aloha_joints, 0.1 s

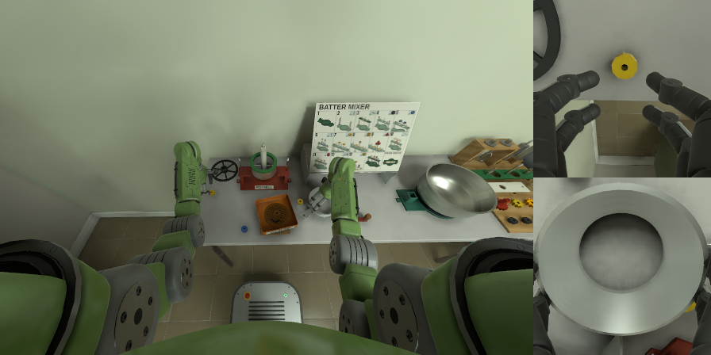R joints 11 -10 61 43 142 115 11, 505 -277 48, 0 0 -100, -50 87 0, 126, tips 19 -79 143, 18 77 144, -18 77 144, -18 -79 143. L joints 12 24 13 65 136 126 125, 575 297 62, 0 0 -100, -100 -1 0, 43, tips 19 30 147, 18 -29 147, -18 -30 147, -18 30 147. Torso joints 834. Base. Head 0 55. Camera 107 0 810, 58 0 -82, 0 -100 0
[0.201, 0.412, 0.220, 1.133, 2.368, 2.197, 2.177, 0.34, 0.019, 0.030, 0.147, 0.018, -0.029, 0.147, -0.018, -0.030, 0.147, -0.018, 0.030, 0.147, 0.186, -0.178, 1.067, 0.749, 2.478, 2.006, 0.195, 1.00, 0.019, -0.079, 0.143, 0.018, 0.077, 0.144, -0.018, 0.077, 0.144, -0.018, -0.079, 0.143, 0.834, 0.000, 0.000, 0.000, -0.005, 0.955]

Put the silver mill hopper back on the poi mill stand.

[0.201, 0.410, 0.221, 1.135, 2.368, 2.199, 2.176, 0.34, 0.019, 0.030, 0.147, 0.018, -0.028, 0.147, -0.018, -0.030, 0.147, -0.018, 0.030, 0.146, 0.185, -0.192, 1.100, 0.756, 2.457, 2.042, 0.176, 0.99, 0.019, -0.056, 0.149, 0.018, 0.041, 0.152, -0.018, 0.043, 0.152, -0.018, -0.042, 0.152, 0.834, 0.000, 0.000, 0.000, -0.003, 0.955]
